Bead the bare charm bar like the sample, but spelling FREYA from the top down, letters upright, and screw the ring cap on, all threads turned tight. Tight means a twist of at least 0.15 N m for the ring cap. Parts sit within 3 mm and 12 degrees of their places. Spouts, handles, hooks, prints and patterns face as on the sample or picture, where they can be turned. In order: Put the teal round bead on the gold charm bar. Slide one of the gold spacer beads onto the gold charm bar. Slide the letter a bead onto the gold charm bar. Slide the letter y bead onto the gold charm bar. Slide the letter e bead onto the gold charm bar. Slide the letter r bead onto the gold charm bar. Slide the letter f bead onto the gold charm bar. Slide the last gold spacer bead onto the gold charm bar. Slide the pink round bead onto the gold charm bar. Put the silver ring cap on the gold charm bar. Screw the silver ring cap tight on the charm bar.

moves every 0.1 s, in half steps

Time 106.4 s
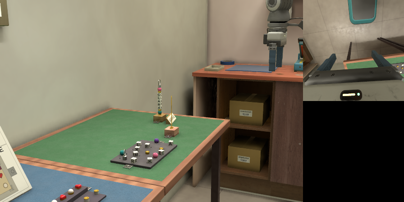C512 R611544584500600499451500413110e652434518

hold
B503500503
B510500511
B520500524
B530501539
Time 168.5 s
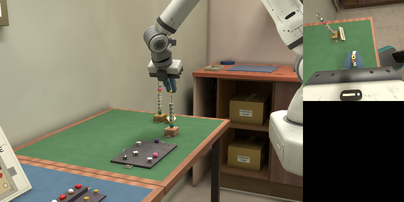C512 R518562584525582551590500457012e566449533

R501502508
hold
hold
R500508498
R500514498
R500518498
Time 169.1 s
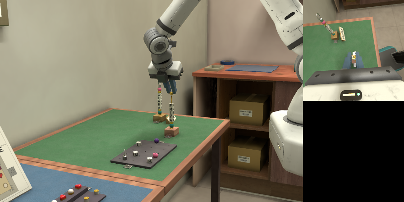C512 R518564585525582552590500457012e565450534

R500520498
R500526500
R500530500
R502528500
R502522500500500500511
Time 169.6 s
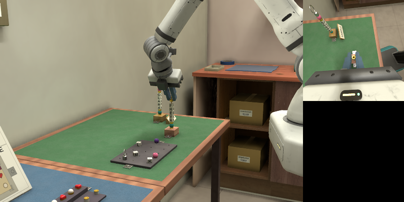C512 R518571585525582552590500457012e561452535

hold
R500504500
hold
hold
hold
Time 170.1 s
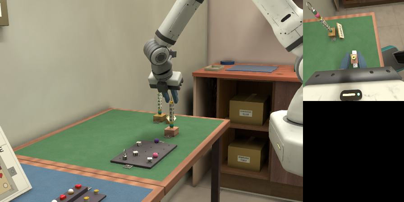C512 R518572585525582552590500457023e560453536

R494498487
R486496470
R477498448
R469502429
R469512415
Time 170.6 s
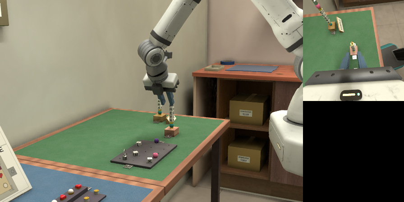C512 R513572572525582552590500457023e558454530

R472524407
R477534406
R479540406
R481540404
R481540404
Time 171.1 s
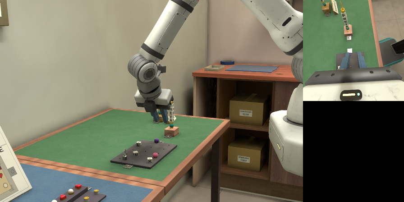C512 R507582547525582552590500457023e550459518

R481540406
R482542409
R484544413
R484546423
R488538444
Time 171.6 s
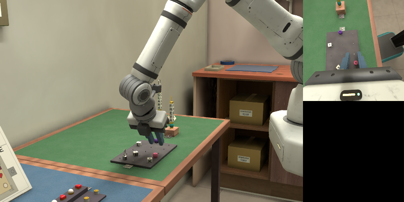C512 R502593525525581552590500457023e542469505

R493528465
R498514484
hold
hold
hold
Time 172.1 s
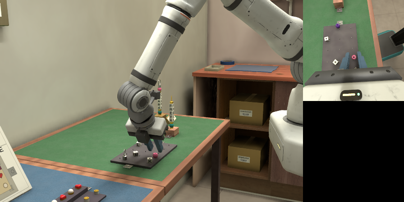C512 R502596522525582552590500457023e540472502

hold
R500508500
R500518500
R500520500
R500516500
R502510500
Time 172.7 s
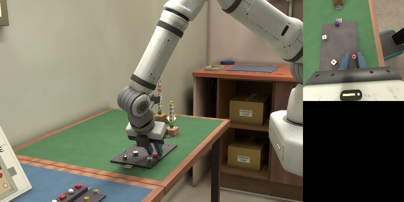C512 R502599522525582552590500457023e538474501

hold
hold
R500498500500500500497
hold
hold
hold
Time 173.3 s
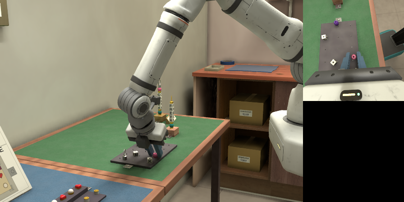C512 R502600522525582552590500457020e538474501

R500500500500500500497
hold
R500500500500500500497
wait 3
R500484500
R502466502
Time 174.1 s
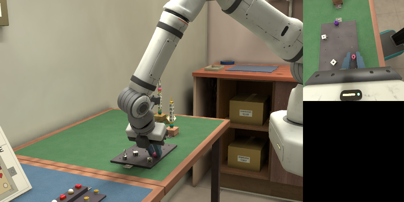C512 R502599522525582552590500457015e539474501

R503440506
R504424517
R511422540
R519434565
R523444586
